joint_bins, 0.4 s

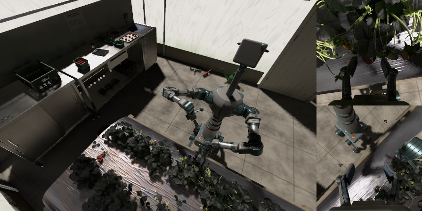R joints 113 53 -78 116 -54 92 -71, 382 -151 316, -16 34 -93, 64 75 16, 76. L joints 105 17 -113 100 63 -67 80, 566 21 72, 47 1 -89, -19 -98 -10, 63. Torso joints 245. Base. Camera 1135 -26 1360, -54 -36 -76, -55 84 -1

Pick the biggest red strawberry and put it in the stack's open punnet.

128 128 128 128 128 128 128 202 121 124 121 115 123 139 126 167 129 128 128 128
